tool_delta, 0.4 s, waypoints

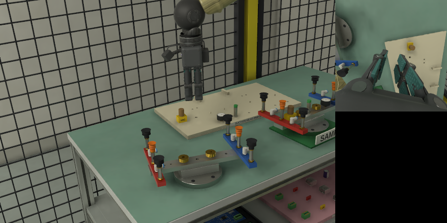R 48 429 1092, 1 100 0, 2 0 100, 29. Base. Camera 570, -3 41 91, 100 7 0

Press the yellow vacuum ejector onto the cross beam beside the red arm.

R540574542500501446500 B500500500
